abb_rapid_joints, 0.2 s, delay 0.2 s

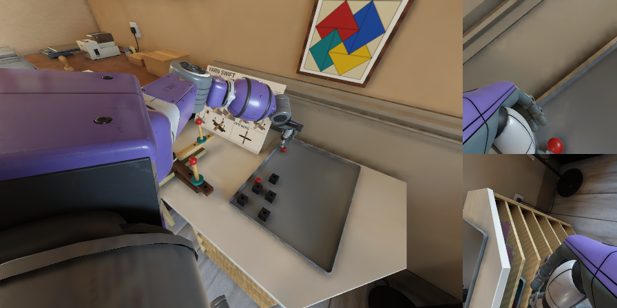R joints -32 37 -18 133 -144 4 -99, 171 -53 12, 23 96 -15, 70 -27 -66, 4, tips 15 37 125, 21 56 125, 4 56 125, -12 57 122. L joints 112 65 -101 78 59 -41 52, 608 450 56, 0 0 -100, -94 -35 0, 36, tips 15 -22 124, 24 -73 126, 7 -72 125, -10 -40 66. Torso joints 327. Base. Head 63 44. Camera 151 73 511, 33 64 -70, 89 -46 0
T_ROB_R: MoveAbsJ [-32.0,36.7,-18.1,132.6,-144.5,4.5,-98.9], vmax, fine, tool0;
T_ROB_R: g_MoveTo 4.3;
T_ROB_R: Set_thumb [15.0,37.0,124.6];
T_ROB_R: Set_index [21.2,56.3,125.0];
T_ROB_R: Set_middle [3.8,56.4,125.1];
T_ROB_R: Set_ring [-12.4,56.9,121.6];
T_ROB_L: MoveAbsJ [112.1,64.9,-100.8,78.1,58.8,-41.0,52.4], vmax, fine, tool0;
T_ROB_L: g_MoveTo 35.5;
T_ROB_L: Set_thumb [15.2,-21.8,124.3];
T_ROB_L: Set_index [24.0,-72.6,125.7];
T_ROB_L: Set_middle [6.6,-72.0,125.4];
T_ROB_L: Set_ring [-9.9,-40.2,66.4];
Set_torso [327.2];
Set_base [0.0,0.0,0.0];
Set_head [62.9,44.0];

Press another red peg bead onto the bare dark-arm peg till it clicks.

T_ROB_R: g_MoveTo 3.9;
T_ROB_R: Set_thumb [15.6,37.9,124.1];
T_ROB_R: Set_index [21.2,56.2,124.8];
T_ROB_R: Set_middle [3.7,56.6,125.1];
T_ROB_R: Set_ring [-12.4,57.2,121.6];
T_ROB_L: MoveAbsJ [107.9,62.6,-100.8,74.6,56.6,-37.2,54.6], vmax, fine, tool0;
T_ROB_L: g_MoveTo 28.8;
T_ROB_L: Set_thumb [15.2,-25.3,123.8];
T_ROB_L: Set_index [23.5,-69.6,125.2];
T_ROB_L: Set_middle [6.6,-70.0,124.9];
T_ROB_L: Set_ring [-9.9,-40.2,65.4];
Set_base [-0.1,0.1,0.0];
